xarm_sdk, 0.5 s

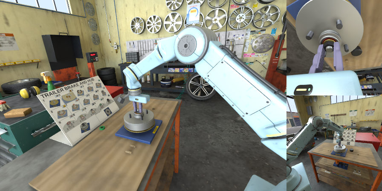R 674 46 135, 0 1 -100, 94 35 0, 22. Base. Camera 137 382 451, 76 -55 -36, -61 -79 -8
arm.set_servo_cartesian([673.7, 45.9, 134.8, 180.0, -0.6, 110.5])
arm.set_gripper_position(262)
base.move(0.0, 0.0, 0.0)

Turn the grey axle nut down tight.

arm.set_servo_cartesian([675.7, 35.5, 135.6, 180.3, -0.1, 65.1])
arm.set_gripper_position(122)
base.move(0.0, 0.1, 0.0)
